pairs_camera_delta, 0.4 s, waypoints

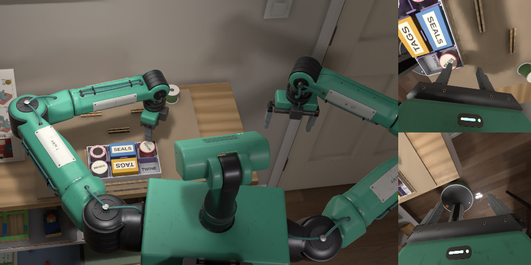R 252 -21 1678, -10 62 78, 99 8 6, 110. L -151 -8 1887, -11 63 77, 28 -73 63, 60. Base. Camera 1570, 10 -62 -78

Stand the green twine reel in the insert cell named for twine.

R: position x=+0 y=+0 z=+1 | L: position x=+47 y=-122 z=+104 rotation rx=-2.1 ry=+12.2 rz=+15.0 | base forward=+0 left=+0 turn_left=+0.0
